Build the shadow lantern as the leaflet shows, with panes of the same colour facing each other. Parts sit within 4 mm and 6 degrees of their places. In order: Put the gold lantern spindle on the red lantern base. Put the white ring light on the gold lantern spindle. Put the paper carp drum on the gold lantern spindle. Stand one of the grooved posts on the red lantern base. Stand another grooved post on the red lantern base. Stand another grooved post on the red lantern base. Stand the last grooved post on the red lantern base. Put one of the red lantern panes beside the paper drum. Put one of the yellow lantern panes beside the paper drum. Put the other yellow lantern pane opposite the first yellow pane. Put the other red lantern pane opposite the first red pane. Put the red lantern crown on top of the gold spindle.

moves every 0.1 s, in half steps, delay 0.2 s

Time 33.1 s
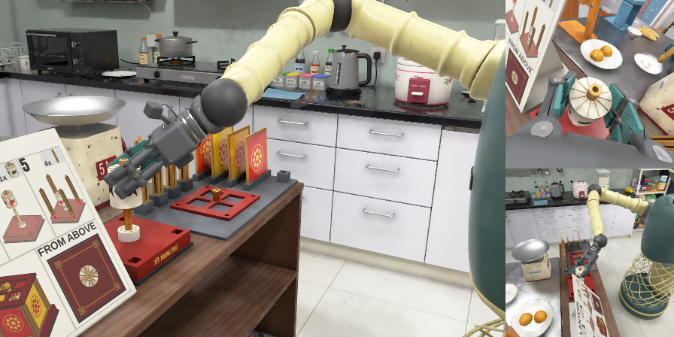C518 R439579471419557485482500598056e548504574

R500512500
hold
hold
hold
R500508500
R500516500
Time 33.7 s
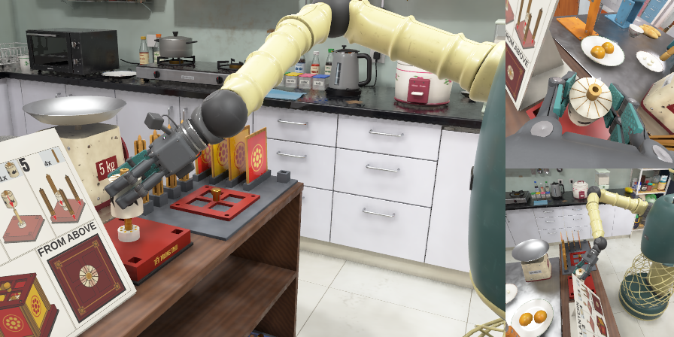C518 R439583471419557485482499598056e547507574

R500520500
R500518500500500500520
R500512500
hold
hold
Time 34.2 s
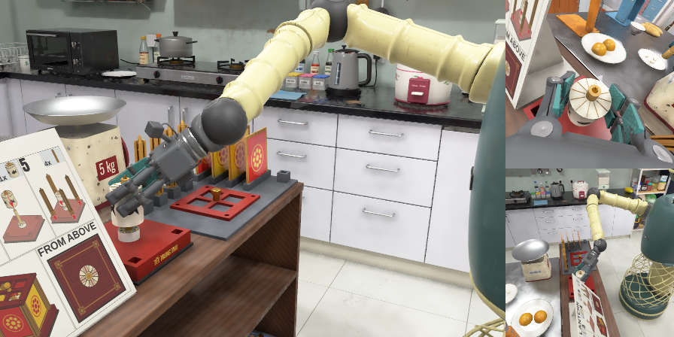C518 R439587471419557485482500598068e546510574

hold
hold
R526480504
R553462512500502500495
R566448528500508500500
R562448545500518500489
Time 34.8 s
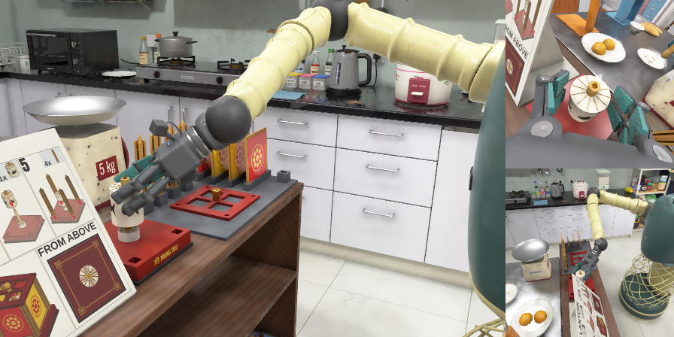C518 R443585472419557485482499598076e548509576

R543456560500526500500
R525468570500534500491
R508480574500538500500
R498486572500538500491
R493490572500538500500
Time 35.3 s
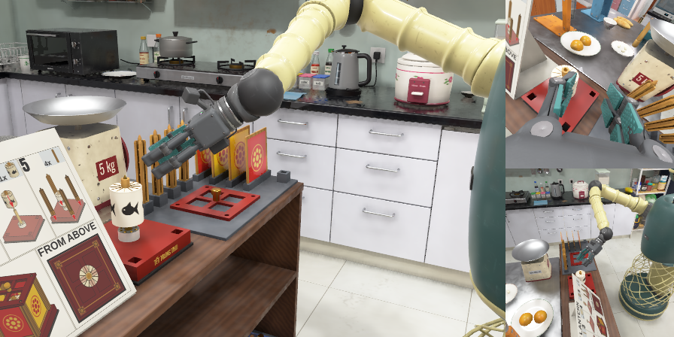C518 R455573487418556503504500600055e558500584

R494490571500538500493
R492492570502536501500
R488496564502532501500
R482504547500522500500
R478512528500512500500
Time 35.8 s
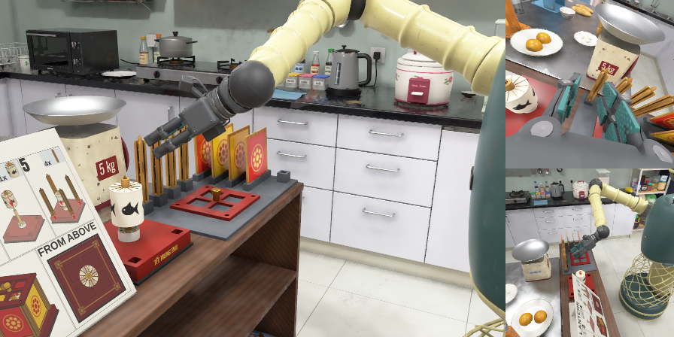C518 R453571507423556530536500593039e560498584

R484510513
hold
hold
hold
R482514508500500500495
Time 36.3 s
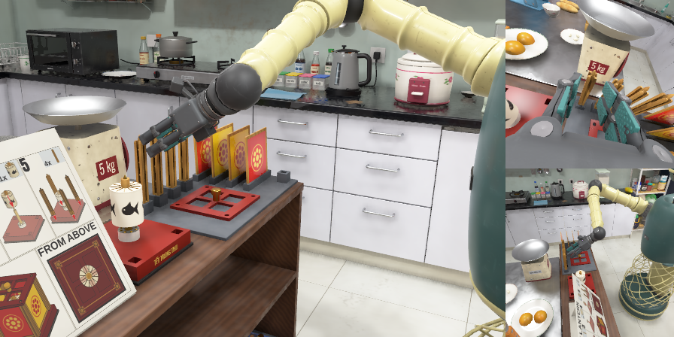C518 R449572512425556536544500590039e558499584

R463528518
R455536523
R457532522
R466526517
R473518513
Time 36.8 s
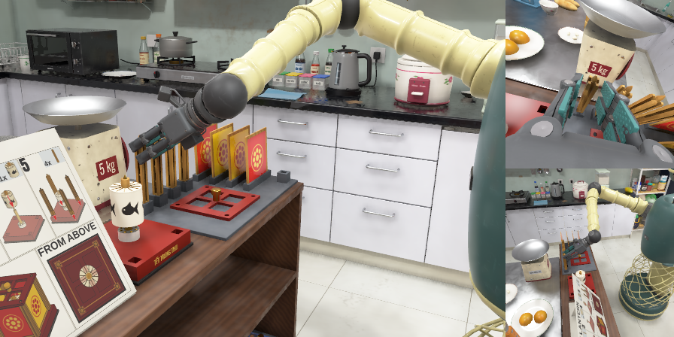C518 R441578516426556536544500590034e556503583

R486510508
hold
hold
R501500498502500501466
hold
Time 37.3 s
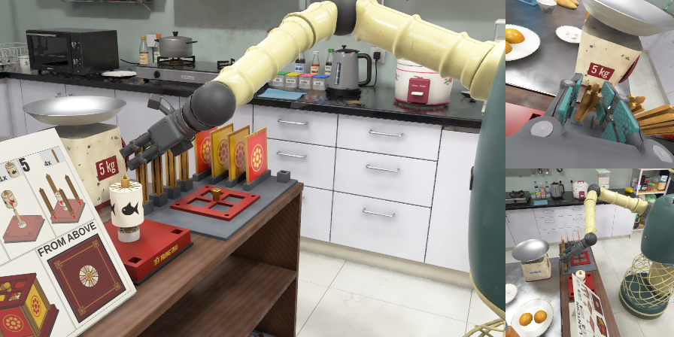C518 R437582518426556536544500590034e554506582

R498500499500500500500
hold
hold
hold
R501468498
R501440498500498500500
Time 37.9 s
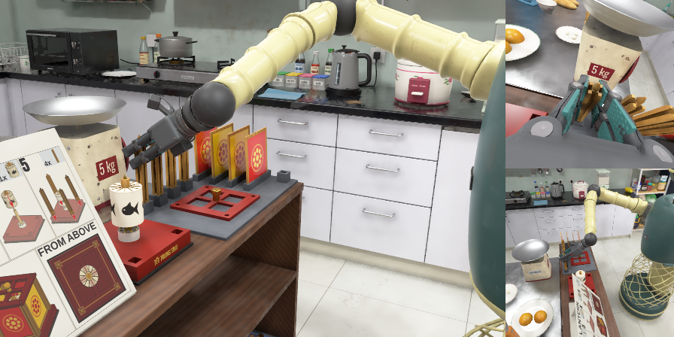C518 R437582518425556536544500590017e554506582

R496430483500488500500
R489436468500474500500
R484458459500466500500
R483474455500464500500
R484484453500462500500
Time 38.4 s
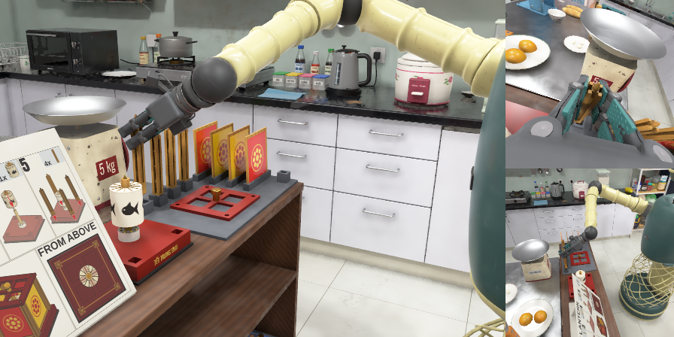C518 R436569515422556529535500594017e557500583

R482486452499460502500
R484488453497460501500
R484490453498462499500
R484492453500462500500
R484494453500460500500
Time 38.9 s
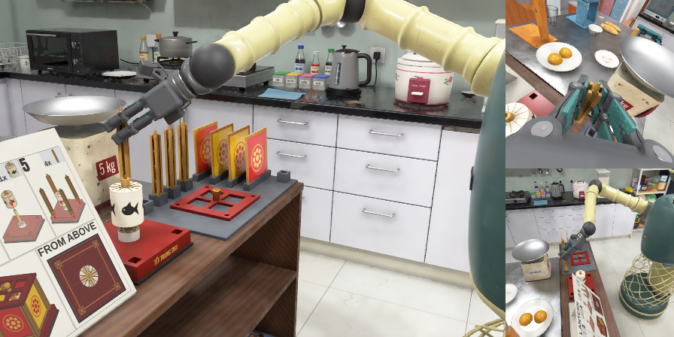C518 R431563502417556501500500600017e560499585

R484498453500460500500
R484500453500462500500
R486504452498462499500
R488504454498462499500
R485504462500466500500e483494476
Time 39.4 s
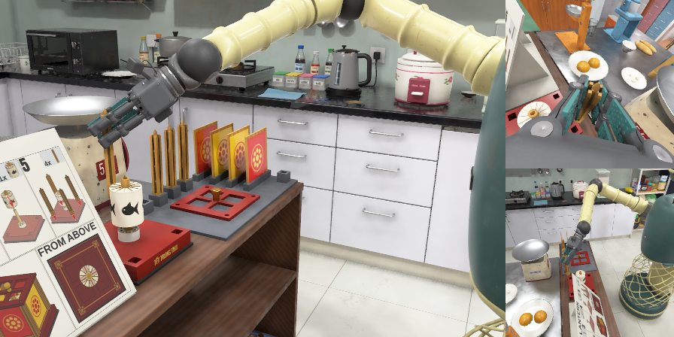C518 R427562489422556472465499594017e558497582

R486506464499470502500e477548504
R488510465499472502500e474594524
R487514463500468500500
R486514458500464500500
R485516456499464502500
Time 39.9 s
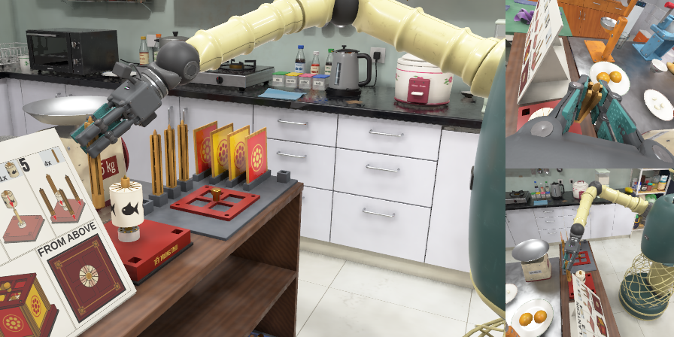C518 R423564478435556449439500579017e553503580

R485516456499464502500
R487518456499464502500
R488524459497466501500
R491530473498478499500
R497532486500490500500
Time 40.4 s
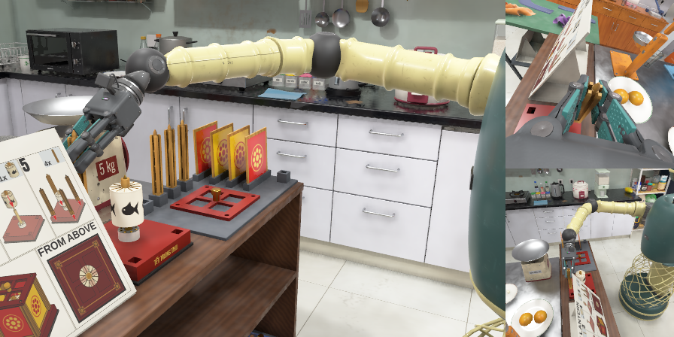C518 R419568466455556431416500554017e543535577

R500518494
R501506498
hold
hold
R500502500
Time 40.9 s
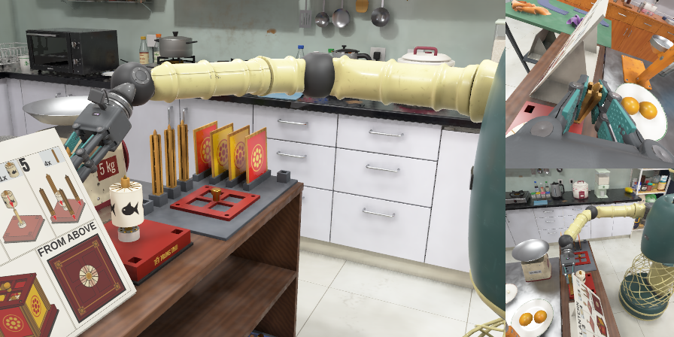C518 R418574462463556426411500545017e539544573

R500506500
R500516500
R500522500
R500516500
hold
hold
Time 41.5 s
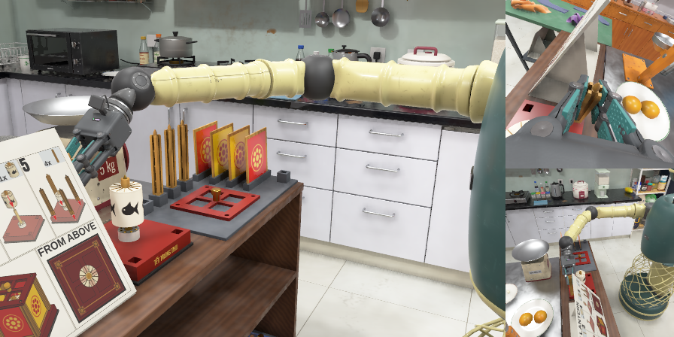C518 R418577462463556426411500545017e539546573

hold
R500500500
hold
R501500503
hold
hold
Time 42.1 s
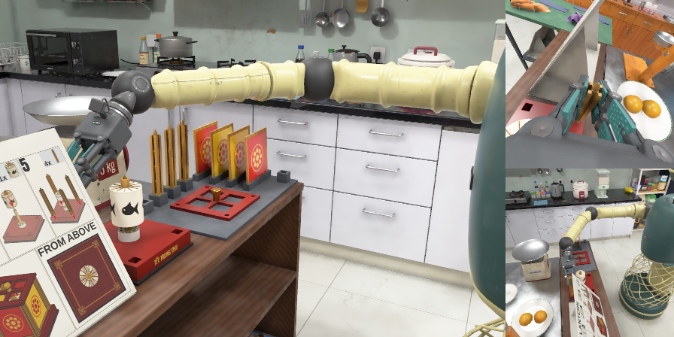C518 R418578462463556426411500545017e539547573

R500500500
hold
R500506500
R500516500
R500522500
R500524500
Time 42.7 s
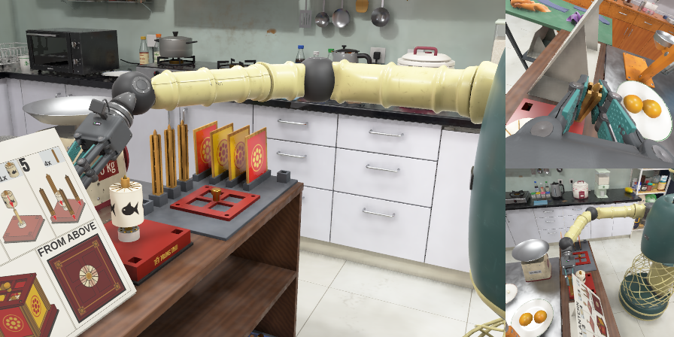C518 R418579463463556426411500545017e539547573

R500518500500500500515
hold
R500506500
hold
hold
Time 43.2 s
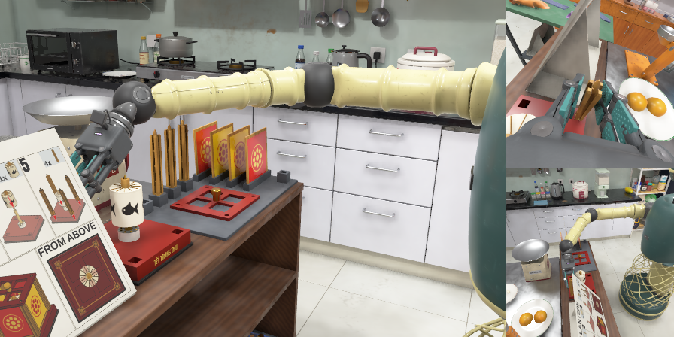C518 R418583463463555425411501545032e540550573

hold
hold
R514480525
R527462551500502500500
R538452573500512500500
R545456578500522500500e564436578
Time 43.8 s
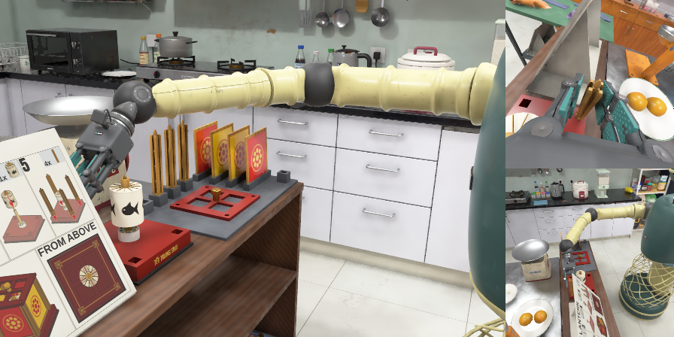C518 R419582464463556426411500545032e541549575

R543466570500528500500e565418570
R539478560500534500500e559404553
R531488546501536498500e552392533
R528492539503534499503
R524496533503530499500
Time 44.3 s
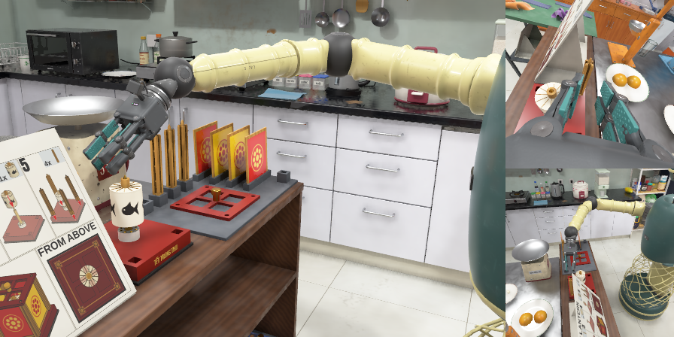C518 R430572484447555435423500563032e556531593

R521496528501528498500e526402489
R520500525501526498500e522452500
R520500527501528498500e518494514
R523498530500532500500e520524527
R526498534500536500500
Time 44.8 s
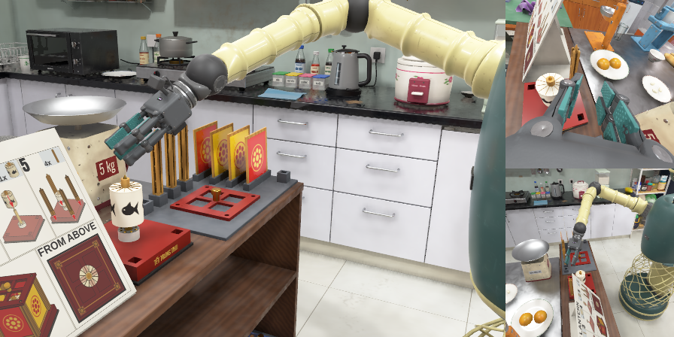C518 R437571493432556453443500582035e565505594

R526498534500536500500
R525498535500538500500
R525498535500538500500
R529500537500540500500
R529498537500540500500
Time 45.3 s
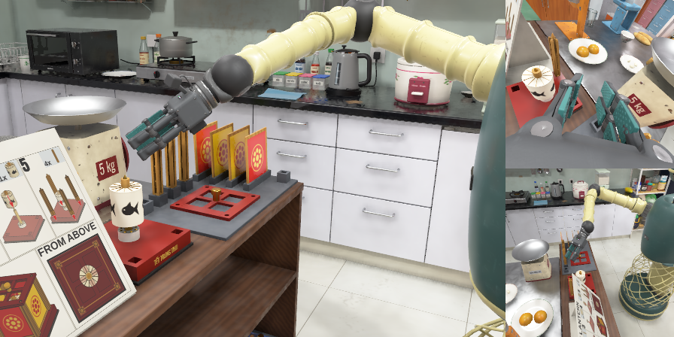C518 R443570502420556478473500596035e570512601

R527498534501538498500
R527500534501538498503
R527500534501538498500
R529500537501540498500
R527502536503538499500
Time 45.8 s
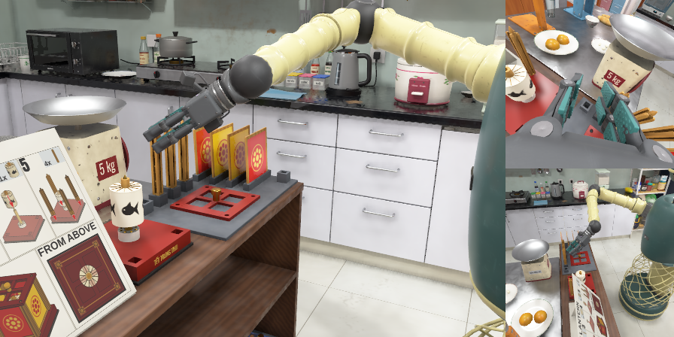C518 R451570513417556507509501600037e571513602

R524504533503536499500e487500490
R510508530501528498500
R494516526501518498500
R488516515501510498500
R494508504
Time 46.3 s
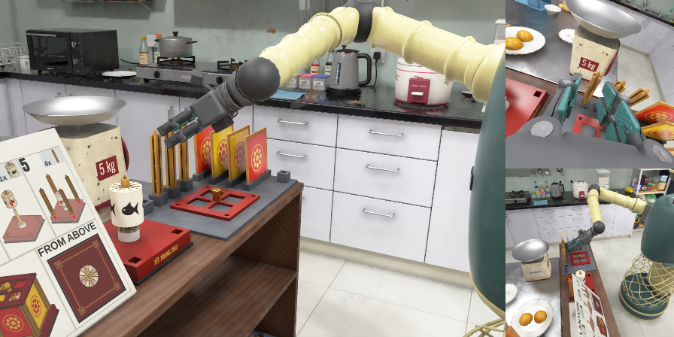C518 R457570522424556533540500592038e569512600

hold
hold
R497502501500500500496
R482514508
R464528516
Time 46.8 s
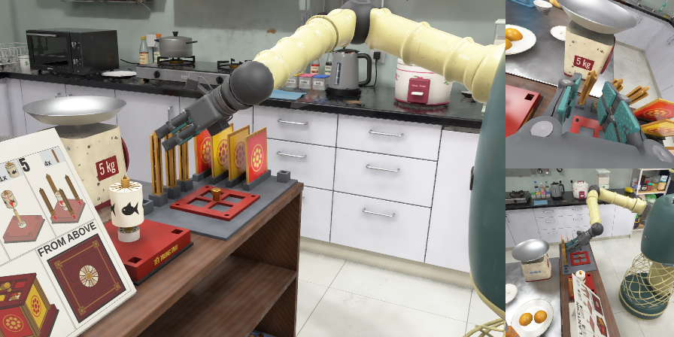C518 R455572524426556536544500590038e567513599

R455534521
R457532522
R465526519
R474520511
R485510505
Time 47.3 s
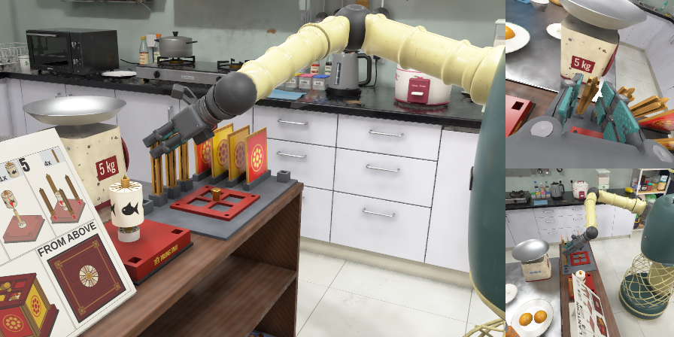C518 R446579529426556536544500590034e564517597

R495502502
hold
R503500499500500500466
R501500498
hold
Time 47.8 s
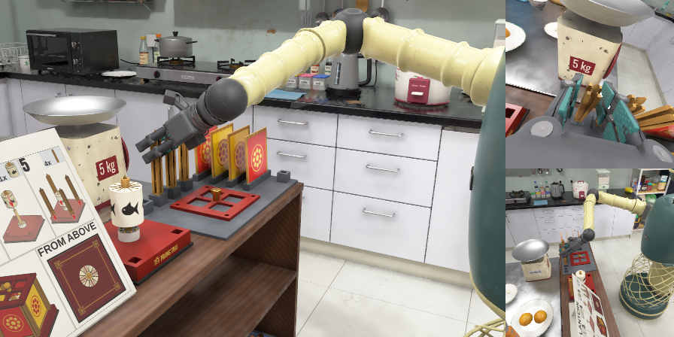C518 R443582531426556536544500590034e563519597

hold
hold
hold
R500472500
R500444496
R494434476
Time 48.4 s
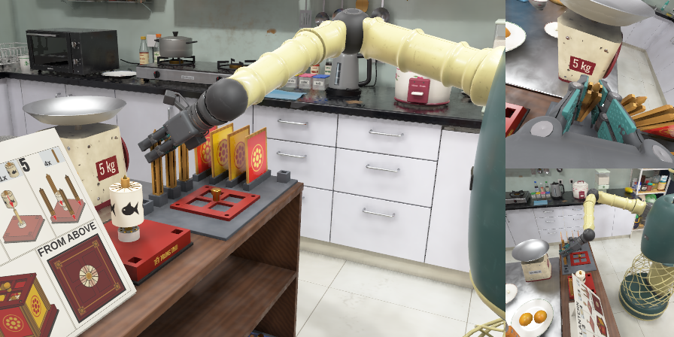C518 R443582530426556536544500590017e563519597

R486444454
R476470429
R472492412
R470500405
R470502405
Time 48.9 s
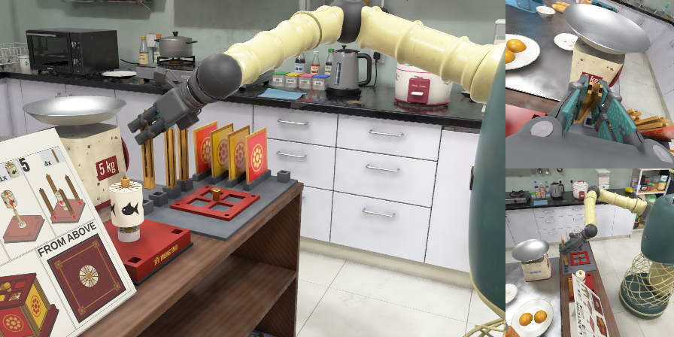C518 R439569519426557536544500590017e559512590

R473506410
R477510422e454512441
R486520452e469522464
R495528481e484520485
R499518497
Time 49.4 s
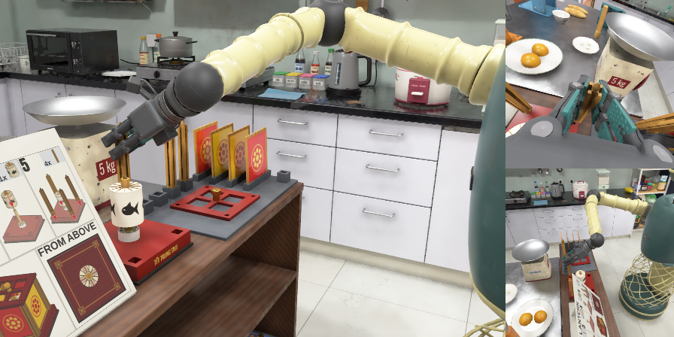C518 R432571495426556537544500590017e544512572

hold
hold
hold
R499502502
R500506500
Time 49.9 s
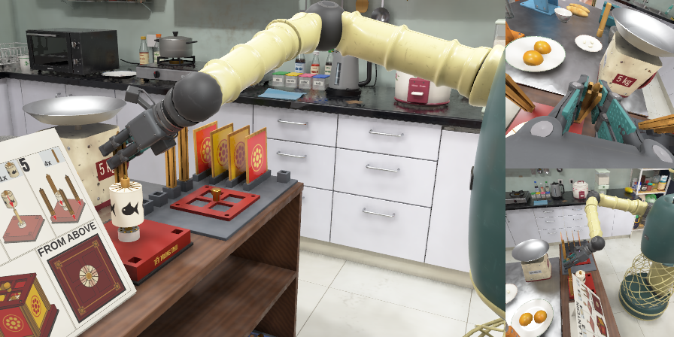C518 R432574494426556536544500590017e542515570

R500516500
R500524500
R500518500
hold
hold
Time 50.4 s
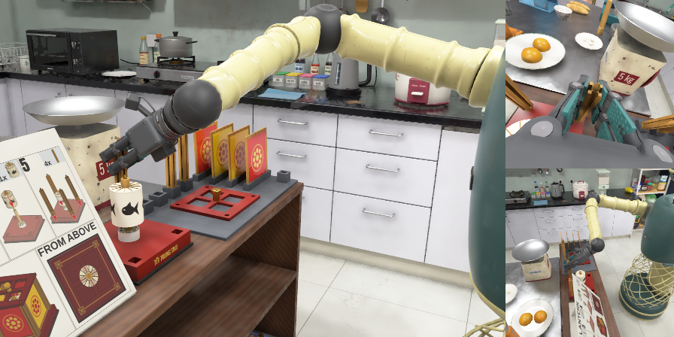C518 R431578494426556536544500590017e541517570

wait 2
R500508500
R502520501
R500524500
R500522500500500500515
hold
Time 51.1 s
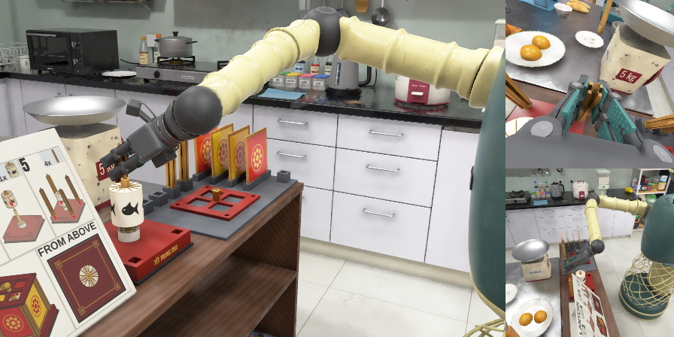C518 R432581494425556536544500590017e541518570

hold
R501500498
hold
hold
hold
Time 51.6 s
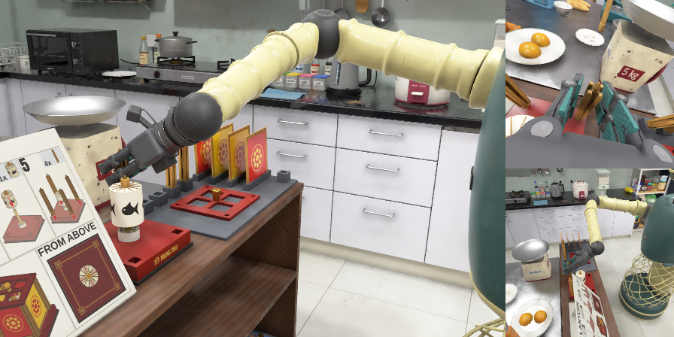C518 R432583494426556536544500590032e541520570

R526480489
R552460475
R574444475
R579442490
R568460535
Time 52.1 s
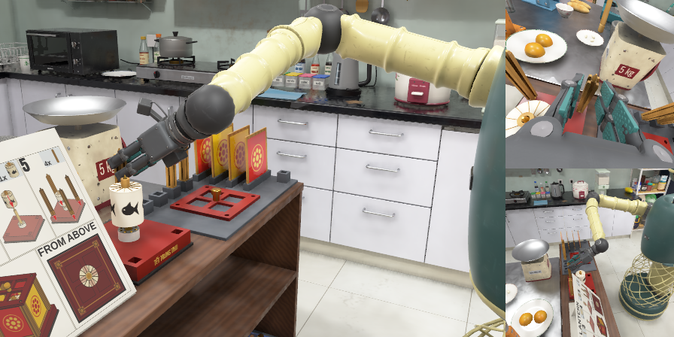C518 R439578491425556536543500590032e542517571

R551478580501502498503
R542492602
R539496605
R539498605
R537500602500500500503
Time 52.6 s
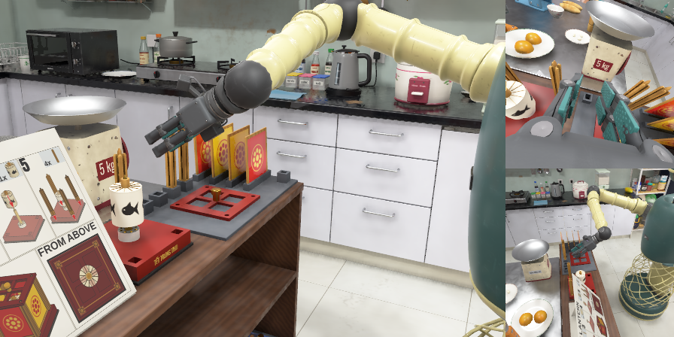C518 R455570507426556536544500590035e555510585

R534502599
R527504590e573514561
R508510563e544516536
R490514537e516514515
R486510514501500498500
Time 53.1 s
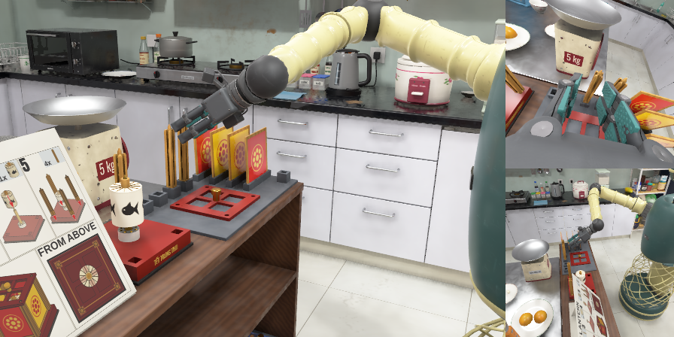C518 R463570534426556536544500590038e576511605

R495504502
hold
hold
hold
hold
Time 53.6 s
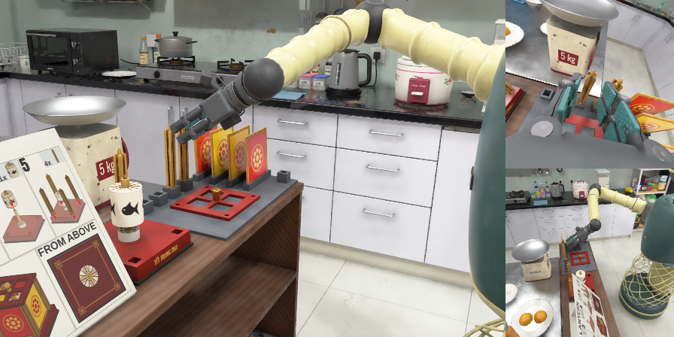C518 R462572537426557536544500590038e579513607

R501498498
R500498496
hold
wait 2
R481514510500500500496
R463528518
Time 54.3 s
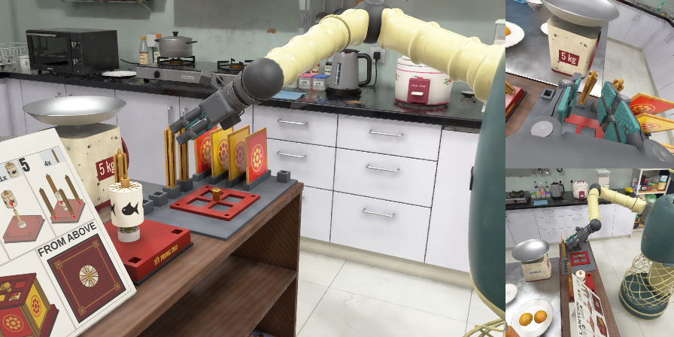C518 R461572536426557536544500590038e578513607

R455536521
R457532522
R465526519
R473520513
R487510506
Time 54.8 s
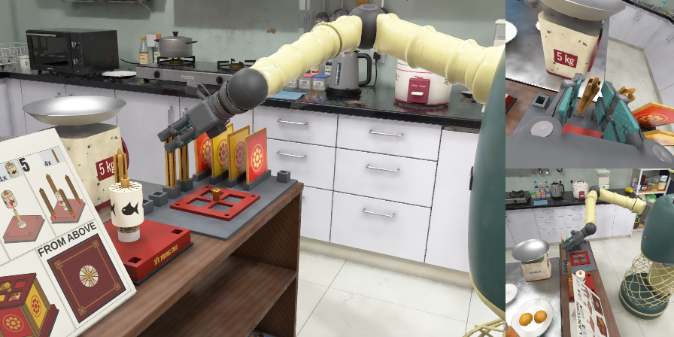C518 R453579541426557536544500590034e575517606

R496502500
hold
R501498498500500500466
hold
hold
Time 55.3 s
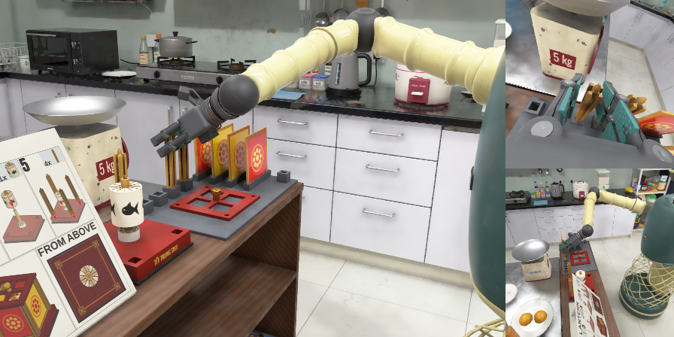C518 R449582542426557536544500590034e573519605

R500500500
hold
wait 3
R501468498
R500438494500498500500
R505430472500488500500
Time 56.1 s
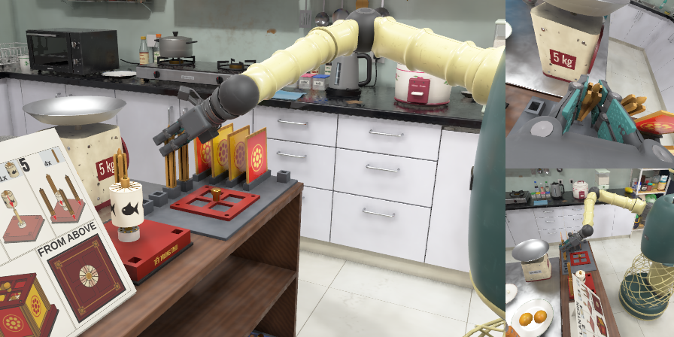C518 R449582542426557536544500590017e573519605

R508442447500476500500
R510464431500468500500
R510480420500464500500e507498505
R511488416500462500500
R511492416500462500500
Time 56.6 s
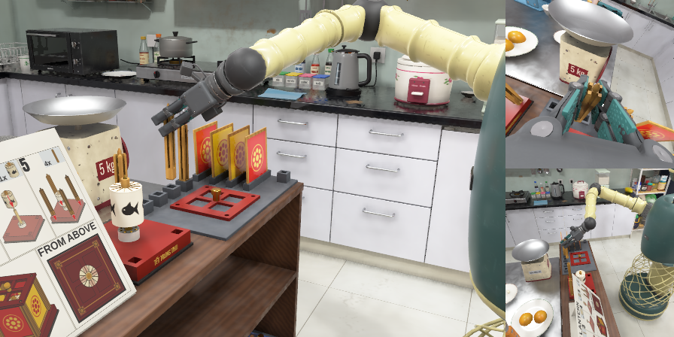C518 R450567533421557525529500596017e576511605

R512490414499460502500
R512490414498460499500
R511490416498460499500
R512490414500460500500
R512490414500460500500
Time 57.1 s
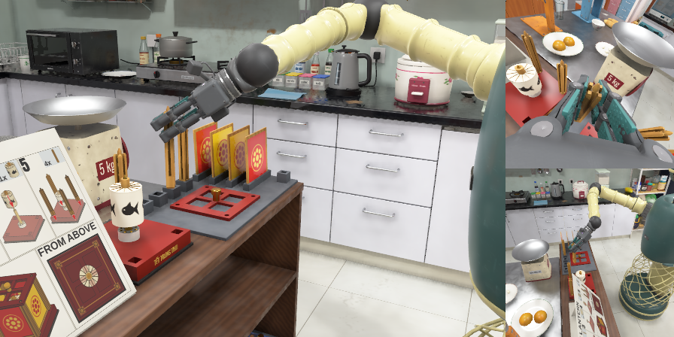C518 R454565509418557495494500600017e576510604

R509492416498460499500
R507494417498460499500
R506496419500462500500
R501498421500462500500
R497502419500460500500e470474462
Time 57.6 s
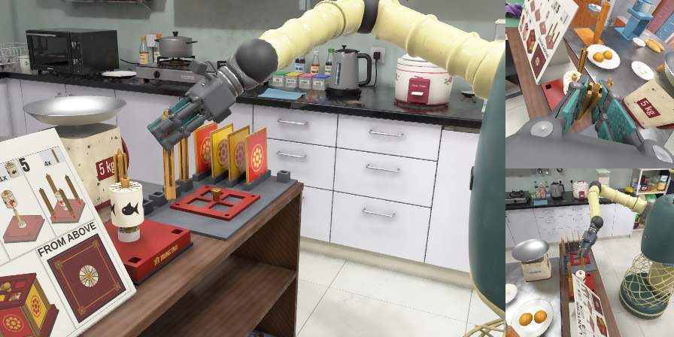C518 R457562486425557466458500591017e572506600

R493506424500462500500
R488510431498464499500
R480512436498466499500e453536471
R472518440500468500500e445590487
R469524443500468500500
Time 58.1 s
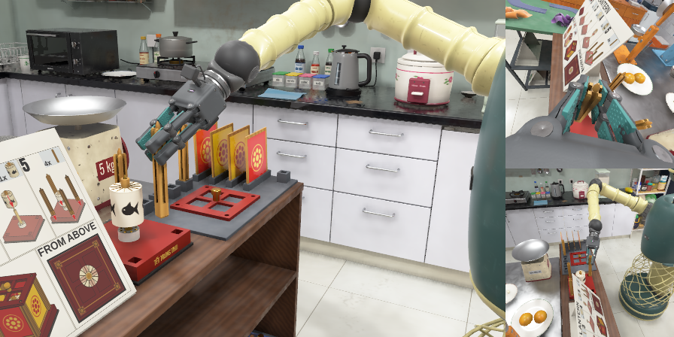C518 R456563465442557442429500571017e563498589

R468528438497466501500
R473532447497470501500
R484538470499484502500
R494530489499494502500
R501514496
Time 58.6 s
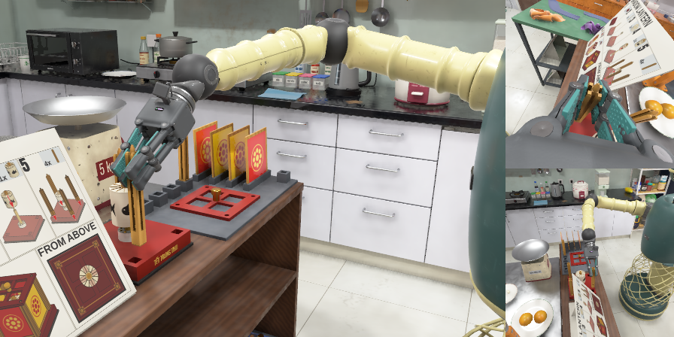C518 R448570449462557427411501547017e548527583

hold
hold
hold
hold
hold
R499500502
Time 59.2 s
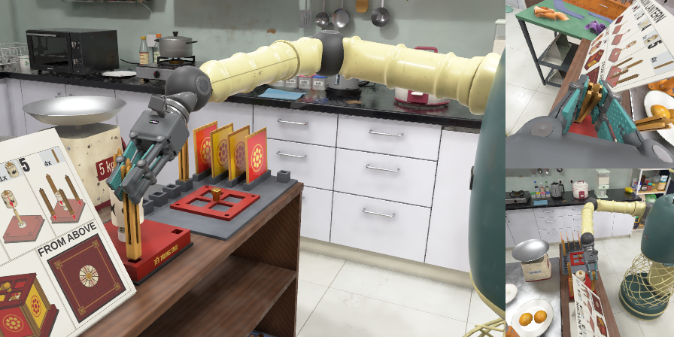C518 R447574448464557426410500544017e547532582

hold
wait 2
R501502498
R501506498
R501516498
R500522500
